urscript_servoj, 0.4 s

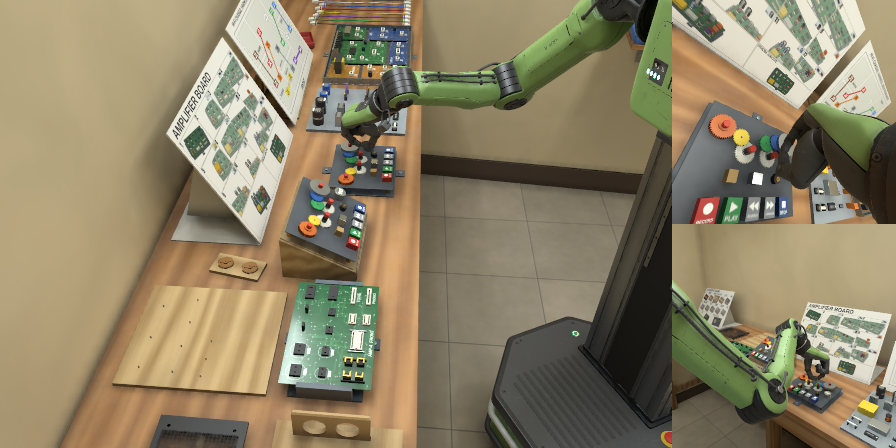R joints 11 36 98 -93 43, 467 -468 61, -20 -16 -97, 64 -77 0, 0, tips 17 39 110, 18 53 112, 7 45 65, -10 42 58. Torso joints 713. Base. Camera 984 701 894, -27 -72 -64, -93 38 -2
servoj([0.1851, 0.6356, 1.7093, -1.6295, 0.7536])
rq_move(255)
set_thumb([0.017, 0.039, 0.110])
set_index([0.018, 0.053, 0.112])
set_middle([0.007, 0.045, 0.065])
set_ring([-0.010, 0.042, 0.058])
set_torso([0.713])
set_base([0.000, 0.000, 0.0000])

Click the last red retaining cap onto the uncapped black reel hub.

servoj([0.2549, 0.6267, 1.8351, -1.8478, 0.8860])
rq_move(68)
set_thumb([0.015, -0.011, 0.124])
set_index([0.015, 0.106, 0.124])
set_middle([0.007, 0.043, 0.074])
set_ring([-0.010, 0.040, 0.065])
